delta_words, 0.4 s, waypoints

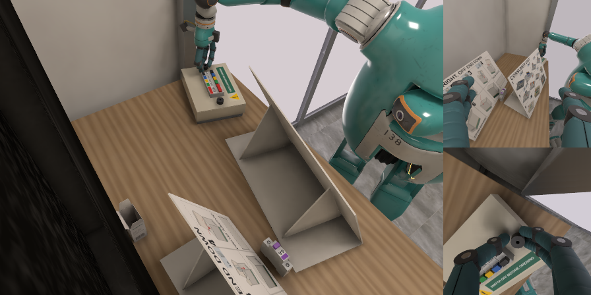R -15 663 873, 0 100 -1, 38 1 93, 17, tips 0 -20 145, 12 11 146, -12 17 146. L 424 326 158, -71 40 58, 63 0 78, 126, tips 0 75 145, 12 -74 147, -12 -74 147. Base. Camera 739, 5 78 62, 100 -7 0

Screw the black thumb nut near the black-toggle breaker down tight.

R right 1 up 5 near 1 ccw 12 open 1t500502500i500501500m500502500 L right 0 B500500500
